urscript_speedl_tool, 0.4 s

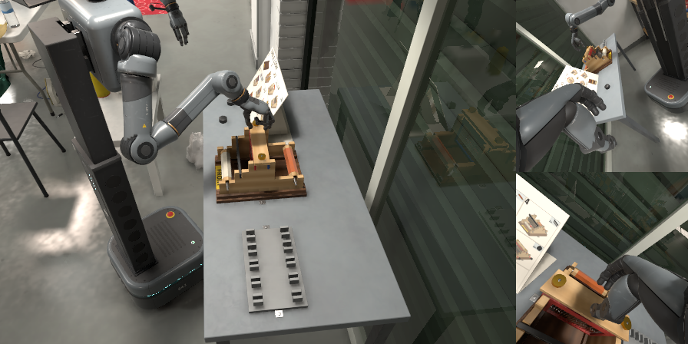R 1 851 1113, 0 100 0, 100 0 7, 37, tips 17 20 123, 26 74 124, 6 74 125, -13 40 66. L -383 858 1812, 12 99 -2, -49 7 87, 52, tips 17 -12 124, 27 -81 125, 6 -81 125, -13 -40 66. Base. Camera 1105, 0 70 71, 100 0 0

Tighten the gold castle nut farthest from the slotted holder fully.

speedl(in_tool([0.051, -0.002, 0.000, 0.00, 0.00, -0.69]), a=5) # right
rq_move(155) # right
set_thumb([0.000, 0.000, 0.000]) # right
set_index([0.000, 0.000, 0.000]) # right
set_middle([0.000, 0.000, 0.000]) # right
set_ring([0.000, 0.000, 0.000]) # right
speedl(in_tool([0.000, 0.000, 0.000, 0.00, 0.00, 0.00]), a=5) # left
rq_move(117) # left
set_thumb([0.000, 0.000, 0.000]) # left
set_index([0.000, 0.000, 0.000]) # left
set_middle([0.000, 0.000, 0.000]) # left
set_ring([0.000, 0.000, 0.000]) # left
set_base([0.000, 0.000, 0.000])
